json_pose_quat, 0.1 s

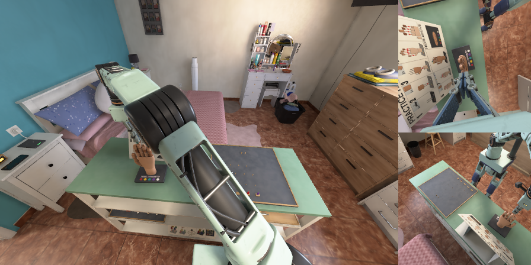R 441 466 1122, 0 0 -100, -100 -7 0, 1. Base. Camera 5 142 1544, 76 6 -65, 8 -100 0
{"arm": {"position": [0.441, 0.466, 1.122], "rotation": [0.001, 0.731, -0.682, 0.000], "gripper": 0.001}, "base": [0.000, 0.000, 0.000]}

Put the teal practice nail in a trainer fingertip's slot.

{"arm": {"position": [0.441, 0.466, 1.112], "rotation": [0.000, 0.731, -0.682, 0.000], "gripper": 0.000}}
